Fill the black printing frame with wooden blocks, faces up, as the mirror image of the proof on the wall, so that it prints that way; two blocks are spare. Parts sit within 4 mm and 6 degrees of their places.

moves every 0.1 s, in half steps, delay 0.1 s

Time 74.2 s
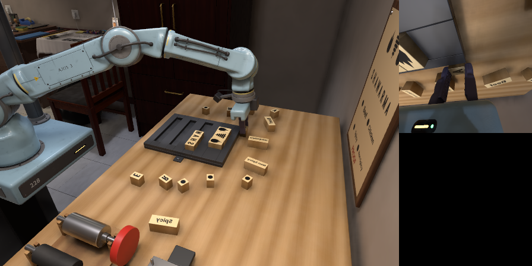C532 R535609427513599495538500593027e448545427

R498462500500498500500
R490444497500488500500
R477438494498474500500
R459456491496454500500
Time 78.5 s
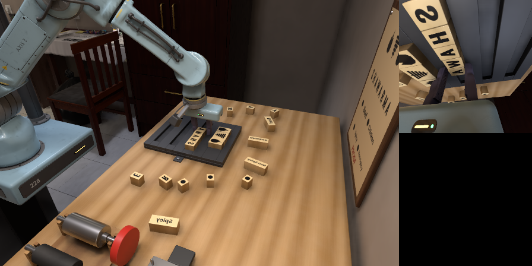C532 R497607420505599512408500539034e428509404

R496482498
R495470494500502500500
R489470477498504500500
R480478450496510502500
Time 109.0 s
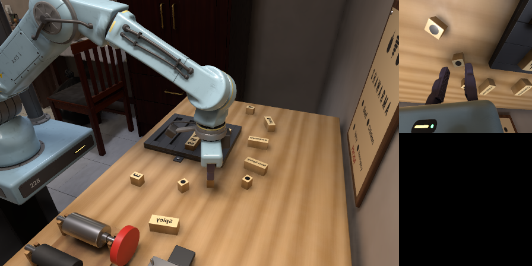C532 R505604371500600500500500600031e433519389

R502524498
R500516500
R500508500500500500482
hold
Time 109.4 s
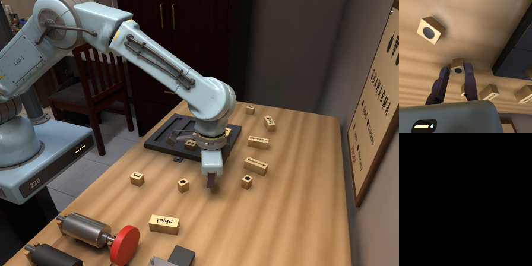C532 R505609370500600500500500600031e434521388

hold
hold
hold
hold
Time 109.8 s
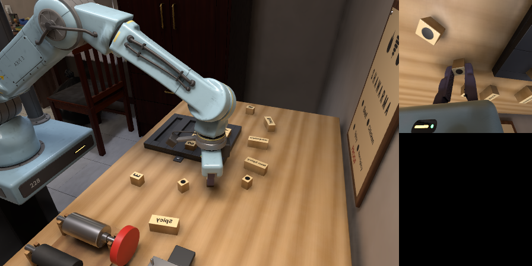C532 R505610370500600500499500600021e434522388

R500496500
R500482500
R498462502
R489444509498492500500
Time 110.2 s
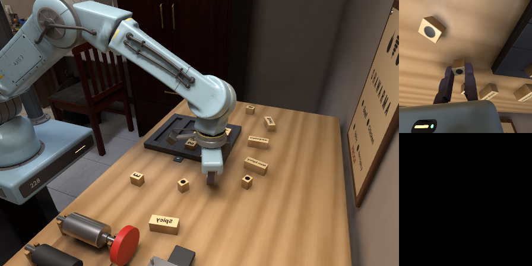C532 R505607370500600500500500600021e434521388

R478436519496480500500
R462456536494462501500
R449480552492444499500
R443496563492434497500
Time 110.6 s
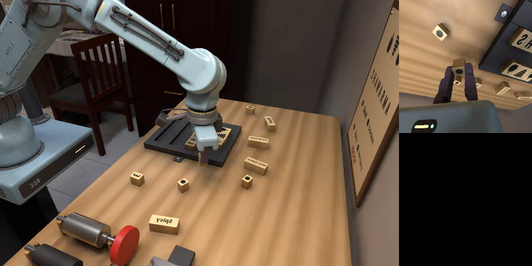C532 R499596376500600496479504598021e428512391

R441500569491430495500
R442502575491428495500
R448506578491430493500
R453510580493432493500
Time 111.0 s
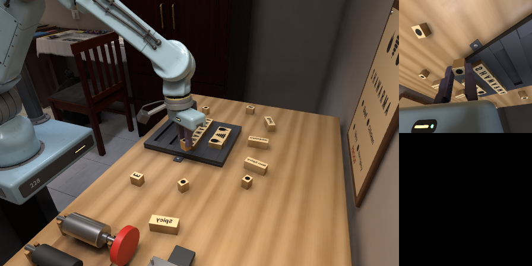C532 R487596391508599491433512573021e417500397

R458512575493440493500
R468512558495454494500
R482508538500472496500
R492504517500488498500
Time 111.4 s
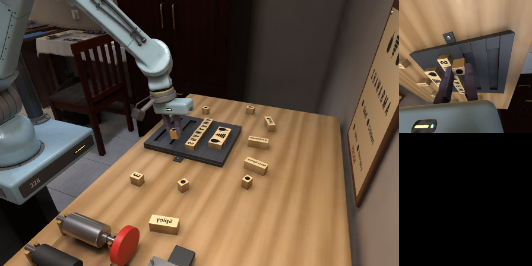C532 R479599406516598492410518540021e410494402

hold
R500500500500500500500
hold
hold
hold
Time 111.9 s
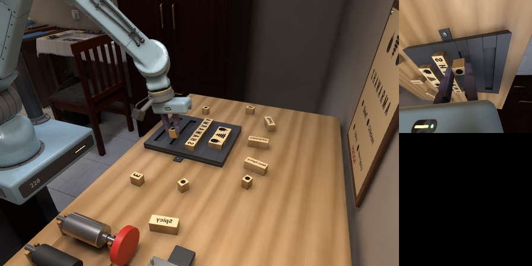C532 R478599407517598492409519538021e409494402

hold
R500508500
R502516502
R500518502
R498518502
R496516502
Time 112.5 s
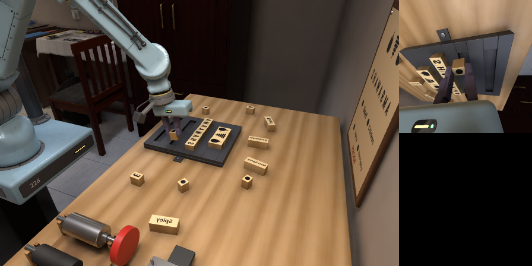C532 R479602407517598492409519538021e411495402

R496514502
R496512500
R496512500500500502500
R500510498503500512500
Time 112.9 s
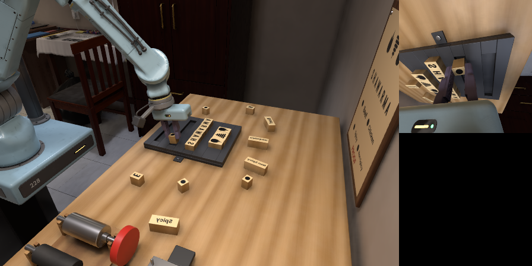C532 R478605408517598492409519538021e412496403

R502508498508500521500
R502508496511500523500
R502504498508500519500
R502502500505500511500
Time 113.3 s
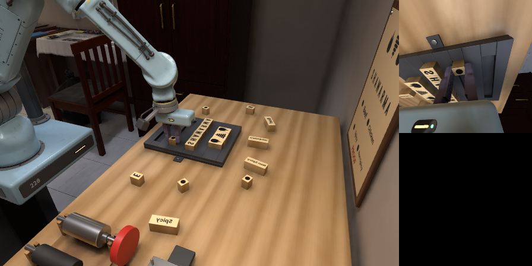C532 R478607407506600496408508538021e416500398

hold
hold
R500502500500500500510
R500502500500500500507
